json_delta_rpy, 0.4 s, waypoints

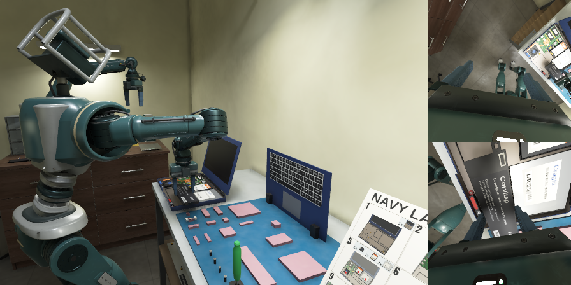R 369 -214 62, 0 0 -100, 86 -50 0, 63. L 472 249 406, 0 0 -100, 0 -100 0, 110. Base. Camera -335 -930 490, 77 60 -21, 62 -79 -1

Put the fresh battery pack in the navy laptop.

{"right": {"position": {"x": 29.6, "y": 76.3, "z": -17.9}, "rotation": {"roll": 0.4, "pitch": -0.2, "yaw": 0.5}, "grip": 0.44}, "left": {"position": {"x": 0.0, "y": 0.2, "z": -0.1}, "rotation": {"roll": -0.1, "pitch": 0.0, "yaw": 0.0}}, "base": {"forward": -0.1, "left": -0.1, "turn_left": 0.0}}
